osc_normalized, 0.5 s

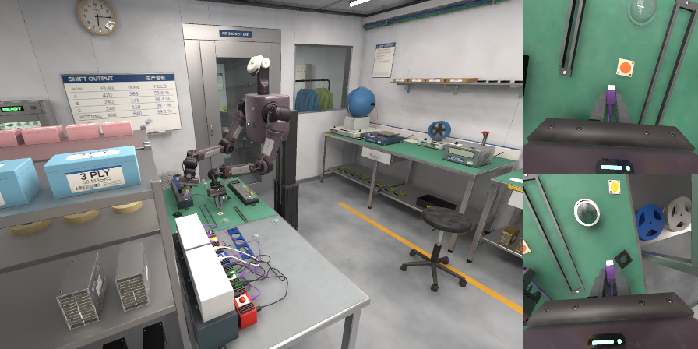R 567 -41 122, 26 7 -96, 95 -17 24, 16. L 379 -14 24, -3 24 -97, 99 16 1, 16. Base. Camera 740 1393 790, -40 -84 -36, -90 44 -2

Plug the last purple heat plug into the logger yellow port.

[0.007, 0.002, 0.127, 0.030, -0.049, -0.116, 1.00, 0.013, -0.008, 0.583, -0.069, -0.185, -0.264, 1.00, 0.000, 0.000, 0.000]
